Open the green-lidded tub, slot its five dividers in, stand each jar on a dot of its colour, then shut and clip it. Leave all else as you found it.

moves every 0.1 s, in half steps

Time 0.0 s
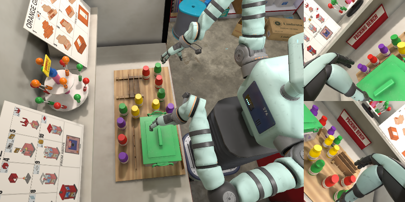C564 R528708412500600500402500482081t513490603i518589604m503590605e599613441 L513697318500600500598500519080t513510603i518411604m503410605e556665250

R504496499 L504496499m500501500
R504490499t500506501i500494501m500494500 L504490499t500494501i500506501m500506500
R501482498t500511501i500489501m500488500 L501482498t500489501i500511501m500512500
R501482498t500511501i500487501m500488500e504488484 L501482498t500488501i500513501m500512500
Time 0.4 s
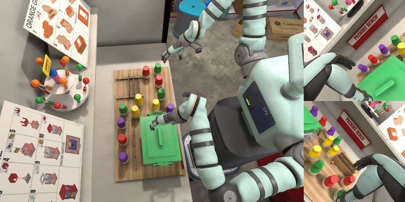C564 R528706412500600500402500482071t513498605i518580606m503581605e599611438 L513695318500600500598500519070t513502605i518420606m503419605e556664250

Rt500512500i500489500m500488500e503498497 L503490497t500488500i500511500m500512500
Rt500511500i500489500m500488500 Lt500489500i500511500m500512500
Rt500512500i500490500m500488500 Lt500488500i500510500m500512500
Rt500512500i500489500m500488500 Lt500488500i500511500m500511500
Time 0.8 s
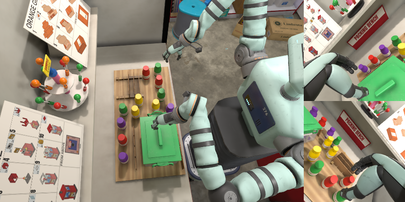C564 R528705412500600500402500482043t513511605i518567606m503567605e600611438 L513694318500600500598500519043t513489605i518433606m503434605e556663250

Rt500511500i500488500m500488500 Lt500495500i500502500m500501500
R503496497t500510500i500487500m500488500 Lt501484497i500509498m500505499
R507494496t500510500i500493500m500495500 L505496496t500498500i500503500m500503500
Rt500504500i500495500m500495500 L505494496t500494499i500507499m500504499
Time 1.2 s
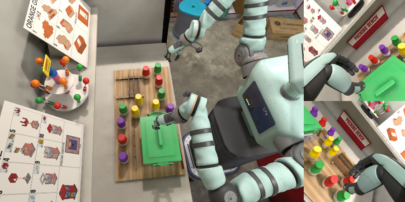C564 R529705412500600500402500482019t513523605i518554606m503555606e600610437 L514694317500600500598500519026t513479604i518440605m504439605e556663250

R503494497t500504500 Lt501486496i500512497m500507498
Rt501505498i500495498m500496499 Lt500503500i500498500m500500501
Rt500502500i500500499m500499500 Lm500498501
Ri500501500 L503498497t499510502m500497501
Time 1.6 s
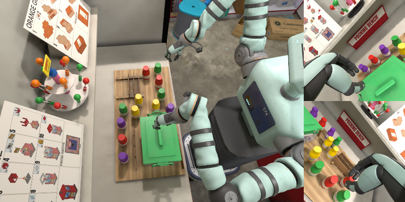C564 R529705411500600500402500481013t513526604i518551605m503552605e600610437 L514694317500600500598500519026t513479604i518441605m503440605e556663250

Rm500501500 B498492504
B494477510
B490464516
B488458518
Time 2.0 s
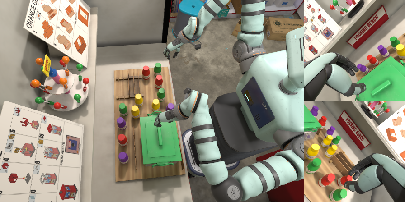C564 R527704418500600501402500478015t513526605i518553605m503553605e598610445 L515694323500600501598500522030t513482604i518439605m503439605e559662257

B489459517
B492469513
B496485507
hold
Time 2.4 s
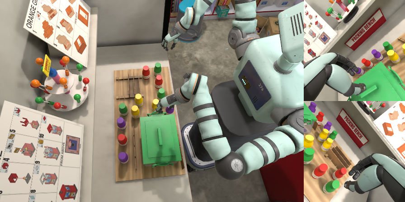C564 R525706431500600498403500475015t513526605i518553605m503553605e595610458 L517694336500600499597500525030t513482604i518439605m503439605e564663268

hold
hold
hold
hold
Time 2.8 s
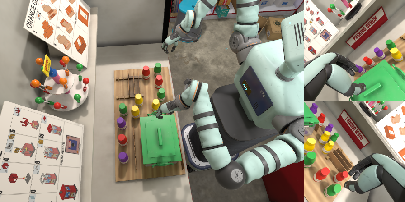C564 R525704426500600500403500475015t513526605i518553605m503553605e595610457 L517694331500600500597500525030t513482604i518439605m503439605e564663268

hold
hold
hold
hold
